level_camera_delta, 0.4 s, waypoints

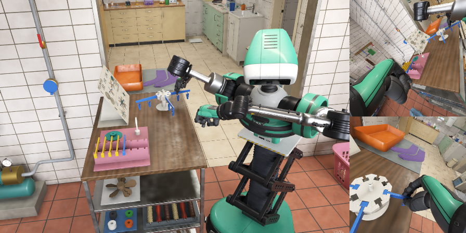R -13 811 1770, -28 96 1, -10 -4 99, 0, tips 14 39 124, 24 53 125, 9 56 125, -10 43 56, -22 42 51. L 97 602 980, -26 93 25, 69 36 -63, 0, tips 21 -44 80, 17 -48 124, 6 -44 74, -10 -40 66, -22 -39 60. Base. Camera 907, -2 49 87, 100 4 0

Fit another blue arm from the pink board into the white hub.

R502500465499542500500t505526488i497488495m496485492r500500500l500499500 L500500500500500500500t500500500i500499500m500501500r500500500l500500500 B500500500
